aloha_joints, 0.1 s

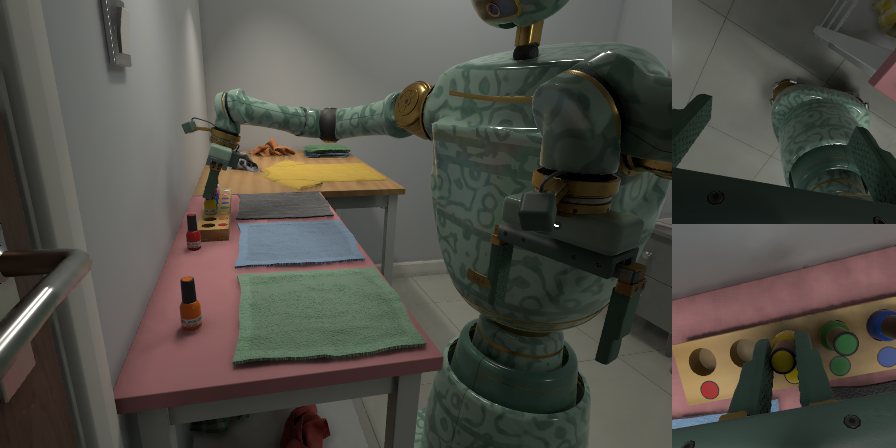R joints 37 78 -13 101 102 -102 64, 513 -529 881, 32 -10 -94, -33 -94 -1, 18. L joints 102 65 -79 137 137 -120 113, 380 250 908, -1 0 -100, 0 -100 0, 110. Torso joints 205. Base. Camera 764 450 1132, -50 -80 -32, -85 53 2
[1.779, 1.140, -1.378, 2.396, 2.388, -2.087, 1.972, 1.00, 0.643, 1.360, -0.233, 1.756, 1.780, -1.773, 1.112, 0.17, 0.205, 0.000, 0.000, 0.000]

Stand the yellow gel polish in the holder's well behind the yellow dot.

[1.779, 1.140, -1.378, 2.396, 2.388, -2.087, 1.971, 1.00, 0.615, 1.357, -0.231, 1.758, 1.756, -1.740, 1.102, 0.14, 0.205, 0.000, 0.000, 0.000]
